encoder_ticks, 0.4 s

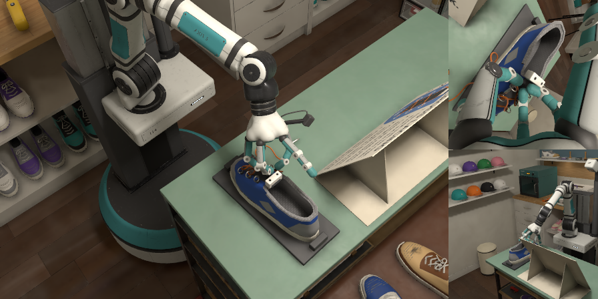R joints -12 3 104 -31 50 128, 633 24 123, 49 -30 -82, -23 -95 20, 12, tips 0 -14 133, 113 -37 129, 8 12 132, -8 11 133, -113 -37 129. Torso joints 454. Base. Camera 1087 -420 1114, -48 33 -81, 66 75 -8
1908,2087,3227,1695,2617,3504,12,0,-14,133,113,-37,129,8,12,132,-8,11,133,-113,-37,129,454,0,0,2048

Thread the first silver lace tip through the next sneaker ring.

1921,2038,3258,1756,2617,3435,12,0,-14,133,112,-37,129,8,12,132,-9,12,133,-113,-36,129,454,0,0,2048
